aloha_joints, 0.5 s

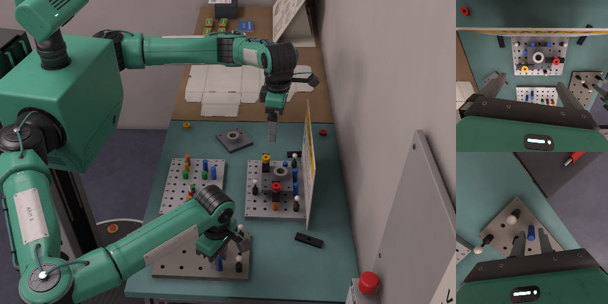R joints 81 54 -83 105 -96 90 -109, 572 -285 916, 0 0 -100, -34 -94 0, 27. L joints 88 17 -64 79 82 -114 60, 651 67 1098, 0 0 -100, 0 -100 0, 110. Torso joints 604. Camera 790 -939 1886, -20 72 -66, 97 24 -3
[1.534, 0.297, -1.118, 1.373, 1.438, -1.996, 1.040, 1.00, 1.409, 0.937, -1.455, 1.838, -1.668, 1.578, -1.896, 0.25, 0.604]

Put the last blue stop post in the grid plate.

[1.534, 0.297, -1.118, 1.373, 1.438, -1.996, 1.040, 1.00, 1.408, 0.937, -1.455, 1.838, -1.667, 1.576, -1.896, 0.00, 0.604]
